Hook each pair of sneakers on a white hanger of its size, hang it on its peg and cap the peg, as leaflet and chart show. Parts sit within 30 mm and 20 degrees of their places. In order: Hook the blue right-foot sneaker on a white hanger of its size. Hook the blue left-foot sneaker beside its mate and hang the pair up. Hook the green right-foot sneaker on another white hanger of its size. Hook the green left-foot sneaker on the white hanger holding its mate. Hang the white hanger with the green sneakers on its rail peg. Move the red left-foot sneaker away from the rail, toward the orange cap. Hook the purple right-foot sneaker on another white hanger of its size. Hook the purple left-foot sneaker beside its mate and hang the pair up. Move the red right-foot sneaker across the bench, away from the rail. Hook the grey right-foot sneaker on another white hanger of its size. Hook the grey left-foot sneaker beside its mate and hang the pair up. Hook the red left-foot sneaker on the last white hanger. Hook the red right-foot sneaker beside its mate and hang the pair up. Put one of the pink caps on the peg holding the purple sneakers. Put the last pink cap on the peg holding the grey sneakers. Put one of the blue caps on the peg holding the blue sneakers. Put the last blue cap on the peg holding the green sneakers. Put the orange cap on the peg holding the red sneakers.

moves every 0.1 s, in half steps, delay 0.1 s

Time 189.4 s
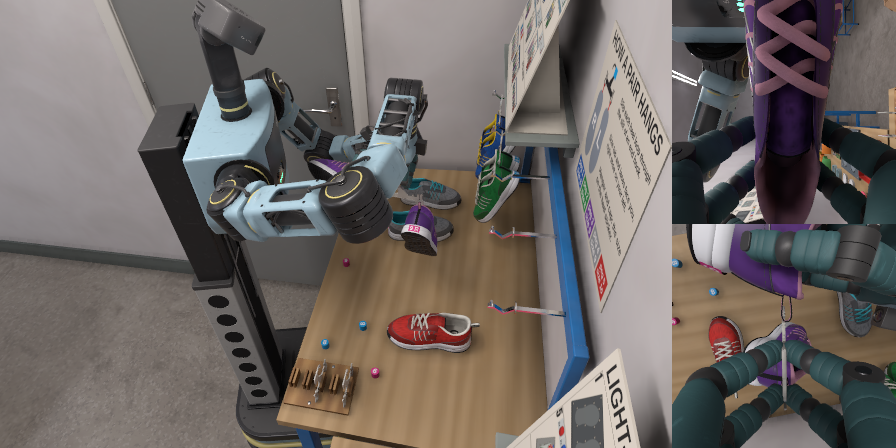C543 R518669463495599509542494591000t519494631i519506630m481507630r481494630e493619386 L495674472439500421500600500032t518525629i519477629m481478629r481524630e467702552

hold
Lt501482494r500466483
hold
hold
hold
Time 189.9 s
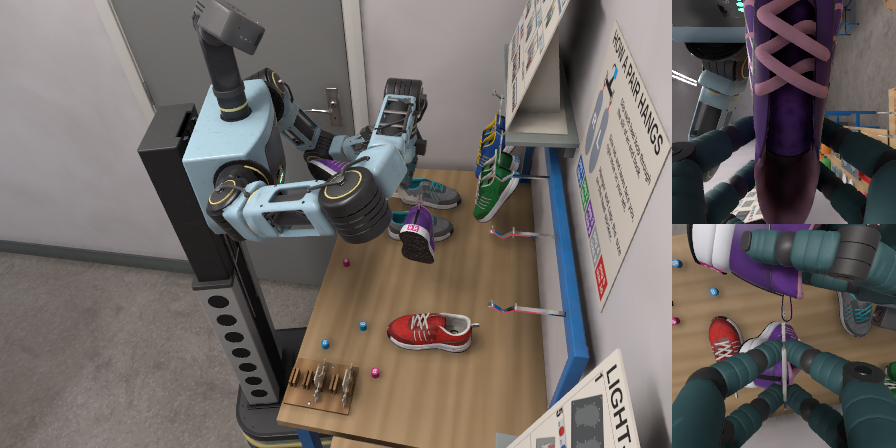C543 R518669463495599509542494591000t519494631i519506630m481507630r481494630e493619386 L495674472439500421500600500032t518525629i519477629m481478629r481524630e467702552

hold
hold
hold
hold
hold
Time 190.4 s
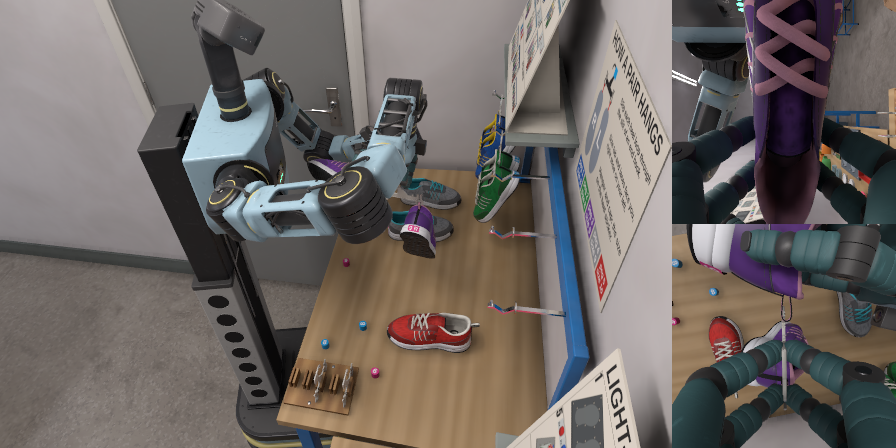C543 R518669463495599509542494591000t519494631i519506630m481507630r481494630e493619386 L495674472439500421500600500032t518525629i519477629m481478629r481524630e467702552

hold
hold
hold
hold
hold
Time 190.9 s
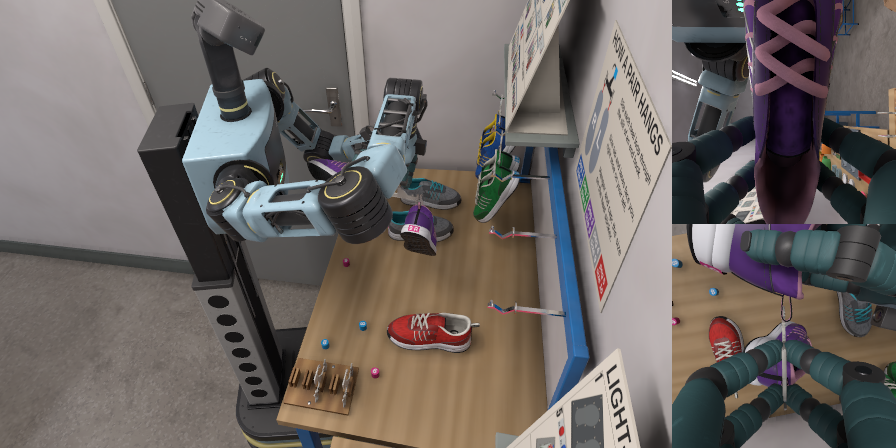C543 R518669463495599509542494591000t519494631i519506630m481507630r481494630e493619386 L495674472439500421500600500032t518525629i519477629m481478629r481524630e467702552

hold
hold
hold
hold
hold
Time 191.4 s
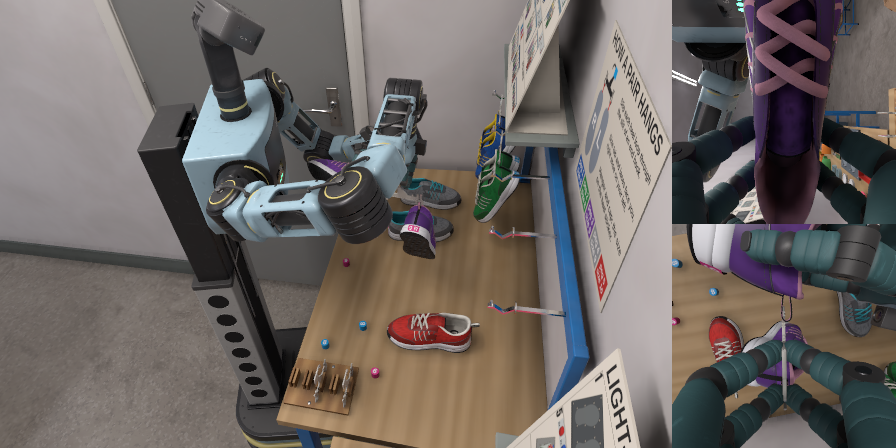C543 R518669463495599509542494591000t519494631i519506630m481507630r481494630e493619386 L495674472439500421500600500032t518525629i519477629m481478629r481524630e467702552

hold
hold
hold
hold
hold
